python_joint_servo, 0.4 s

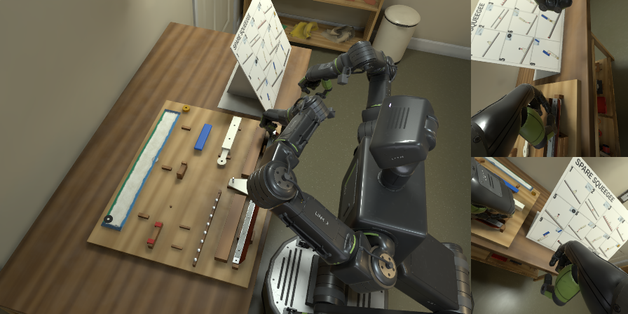R joints 144 93 -85 140 -78 110 -123, 257 -346 89, 0 1 -100, 98 -20 0, 7, tips 17 31 106, 18 63 108, 6 43 74, -10 40 66, -22 39 60. L joints 121 -7 -88 99 79 -80 55, 358 -165 42, 26 26 -93, -66 75 3, 0, tips 18 -35 106, 19 -54 108, 7 -44 67, -10 -42 59, -22 -40 54. Torso joints 199. Base. Camera 289 621 945, 13 -59 -79, -96 -27 4
right.servo_j([2.511, 1.629, -1.477, 2.440, -1.356, 1.924, -2.150])
right.gripper.move(0.007)
right.move_thumb(0.017, 0.031, 0.106)
right.move_index(0.018, 0.063, 0.108)
right.move_middle(0.006, 0.043, 0.074)
right.move_ring(-0.010, 0.040, 0.066)
right.move_little(-0.022, 0.039, 0.060)
left.servo_j([2.107, -0.124, -1.543, 1.731, 1.378, -1.400, 0.964])
left.gripper.move(0.000)
left.move_thumb(0.018, -0.035, 0.106)
left.move_index(0.019, -0.054, 0.108)
left.move_middle(0.007, -0.044, 0.067)
left.move_ring(-0.010, -0.042, 0.059)
left.move_little(-0.022, -0.040, 0.054)
torso.move(0.199)
base.move(0.000, 0.000, 0.000)

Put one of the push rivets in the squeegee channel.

right.gripper.move(0.008)
right.move_thumb(0.017, 0.031, 0.107)
right.move_index(0.018, 0.063, 0.107)
right.move_middle(0.006, 0.044, 0.074)
right.move_little(-0.022, 0.039, 0.059)
left.gripper.move(0.006)
left.move_thumb(0.018, -0.032, 0.106)
left.move_index(0.018, -0.062, 0.108)
left.move_middle(0.007, -0.044, 0.070)
left.move_ring(-0.010, -0.042, 0.061)
left.move_little(-0.022, -0.040, 0.056)
